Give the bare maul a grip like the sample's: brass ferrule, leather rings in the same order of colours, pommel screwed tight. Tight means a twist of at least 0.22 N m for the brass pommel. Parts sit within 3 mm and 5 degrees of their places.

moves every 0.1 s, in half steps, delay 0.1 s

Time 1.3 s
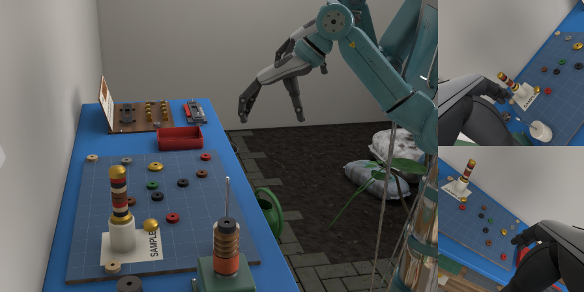C525 R557587559500600500400500504096t515488623i521606624m504606625e618594586 L529590481500600500600500496096t515512623i521394624m504394625e603584450

hold
Lm500502500
Li498500500m500519499
Li496500500m500544485
Li495500500m501555462
Lm502541456
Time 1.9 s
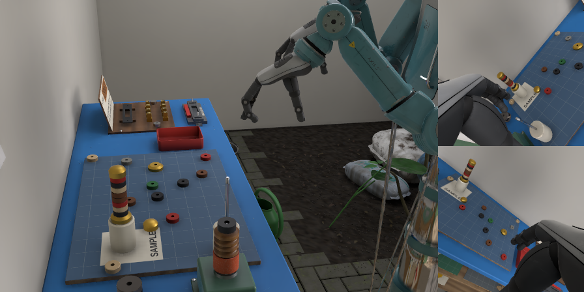C525 R557587559500600500400500504096t515488623i521606624m504606625e618594586 L529590481500600500600500496081t515512623i518394624m504439609e603584450

Li498500500m502518469
Lm501504487
Lm500501494
Lm500500495
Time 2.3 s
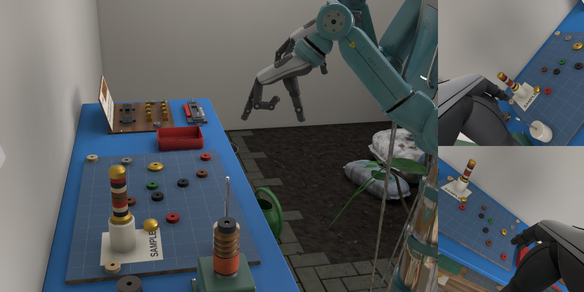C525 R557587559500600500400500504096t515488623i521606624m504606625e618594586 L529590481500600500600500496072t515512623i516395624m506456579e603584450

Rm500498500
Ri498500500m500481499
Ri496500500m500456485
Ri495500500m501445462
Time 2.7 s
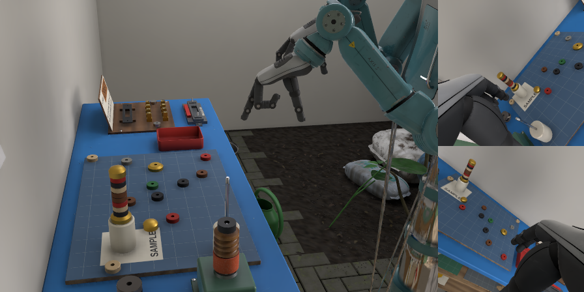C525 R557587559500600500400500504096t515488623i520606624m504594625e618594586 L529590481500600500600500496072t515512623i516394624m506456574e603584450

Rm502459456
Ri498500500m502482469
Rm501496487
Rm500499493
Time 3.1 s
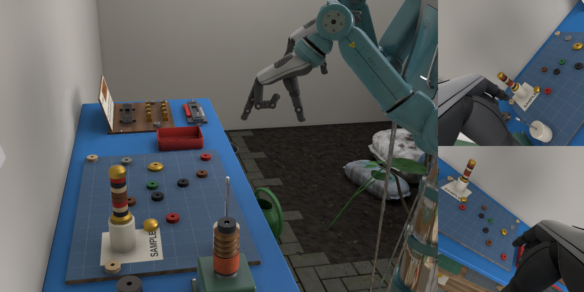C525 R557587559500600500400500504072t515488623i516605624m506544579e618594586 L529590481500600500600500496072t515512623i516394624m506456574e603584450

Rm500500495
B503499503
B512496512
B525492524
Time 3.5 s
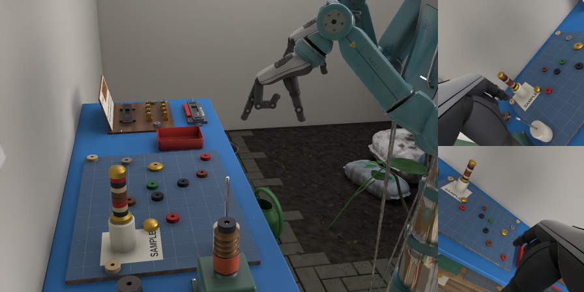C525 R556587558500600500400500503072t515488623i516605624m506544574e618594586 L529590481500600500600500497072t515512623i516394624m506456574e603584450

B537488535
B546486544
B554484551
B559483556
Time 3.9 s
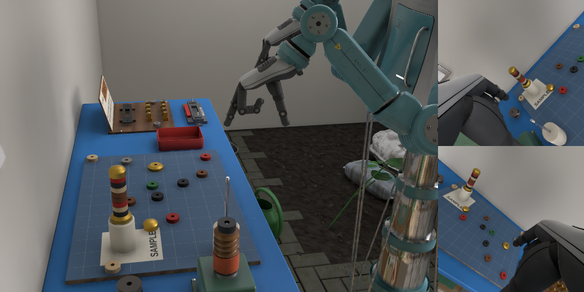C525 R533587551500600500401500490072t515488623i516605624m506544574e590594587 L516590471500600500599500510072t515512623i516394624m506456574e594584450

B561483558
B560483557
B556484554
B550485549
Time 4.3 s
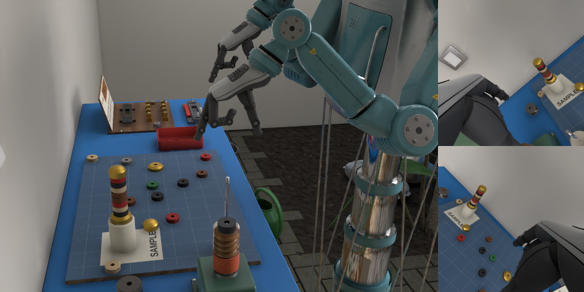C525 R508588539500600500403500475072t515488623i516605624m506544574e563594584 L504590457500600500597500525072t515512623i516394624m506456574e586584449

B542487541
B533490532
B521494521
B509497509
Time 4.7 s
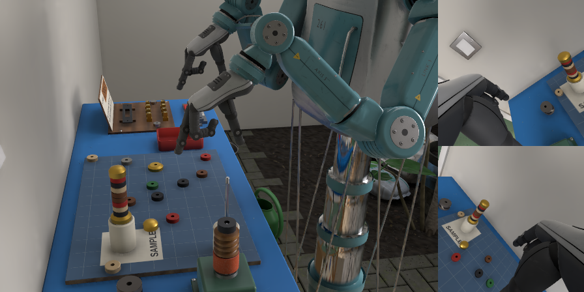C525 R490588527500600500407500463072t515488623i516605624m506544574e536594577 L496590445500600500593500537072t515512623i516394624m506456574e577584446

hold
hold
hold
hold
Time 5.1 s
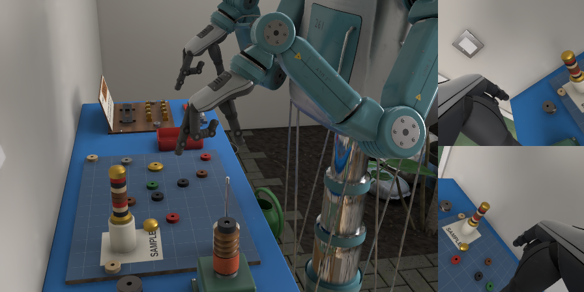C525 R491587527500600500407500463072t515488623i516605624m506544574e535594577 L497590445500600500593500537072t515512623i516394624m506456574e577584446

hold
hold
hold
R488508517496502498500t500505501i500496501 L490496498504500502500t500495501i500504501
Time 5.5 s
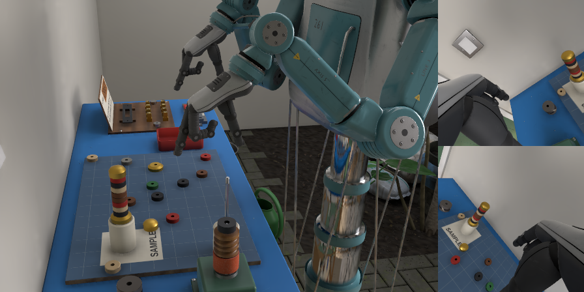C525 R490587527500600500407500463072t515488623i516605624m506544574e535594577 L496590445500600500593500537072t515512623i516394624m506456574e577584446

R473520537491506496500t500510501i499490501e498510545 L479492493509500504500t500490501i500510501
R458532558487508494500t500512501i500489501e490510585 L469490491513500506500t500488501i500511501
R447540573483510495500t500513500i500487500e483504615 L465488491515500506500t500487500i500513500
R443544582481510494500t500512500i500487500e497502618 L461484490518500508500t500488500i500513500
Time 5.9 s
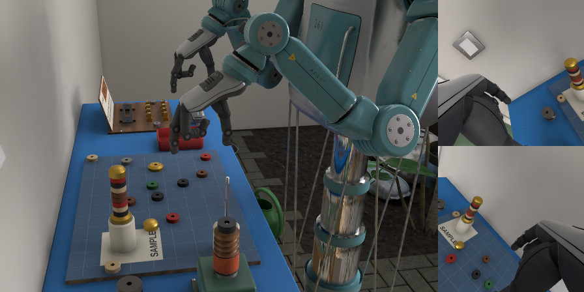C525 R484592535503600493406500467055t515499624i515594625m506544574e535595586 L492588443497600507593500537055t515501624i516406625m506456574e575583447

R442546584479512493500t500502500i500498500e517504597 L457482488520500509500t500487500i500513500
R442544584478512495500t500511500i500490500m500500499 L454484485522498509500t500494500i500505500
R440546583480512496500t500503500i500497500m500499500 L454484485522498509500t500485499i500513499m500500498
R440546583480512496500t500504500i500496500 L454484487520500509500t500497500i500503500m500501500
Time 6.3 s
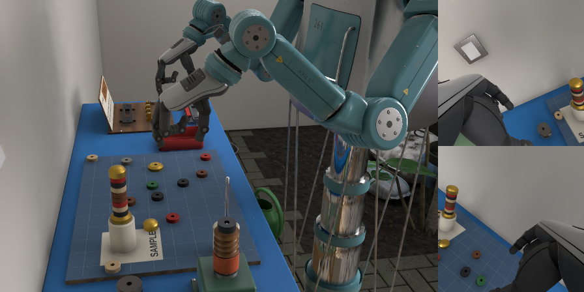C525 R472601552506597478403500474039t515509625i515583625m506544574e537596607 L482585441492597522593500538036t515489624i516419625m506456574e569580447

R442546584480512496500t500508500i500492500m500500499 L455484487518500508500t500496500i500505500m500501500
R446544581482512497500t500501500i499500500m500501500 L461488490517500507500t500503500i500497500m500500501
R450540572484510497500i500502500 L469490491515500506500
R460532557486508498500m500500501 L475490492510498507500
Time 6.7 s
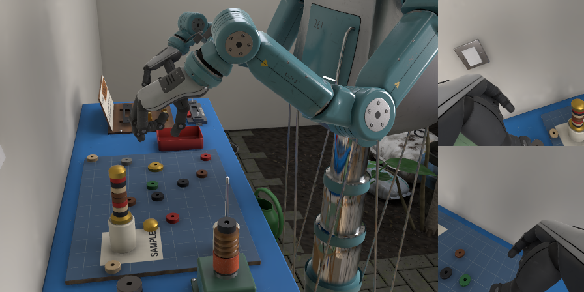C525 R460610568507593464402500482033t515514625i515579625m506544574e541595616 L473582440487593534593500537029t515484624i516423625m506457574e563575447

R473522538489506500500 L479492493508498506500
R487512520 L488496497506500502500
hold
L500500500
